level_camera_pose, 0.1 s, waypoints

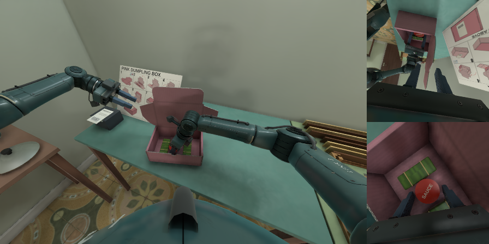R -36 488 360, -30 94 15, 46 0 89, 69. L -222 287 442, 86 50 -6, 11 -6 99, 36. Base. Head 0 42. Camera 510, 0 67 74, 100 0 0
R491622340470594515546500589069 L445572360586550494511494599036 B500500500 E500500

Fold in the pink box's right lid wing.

R492616339470594515546500589070 E499500
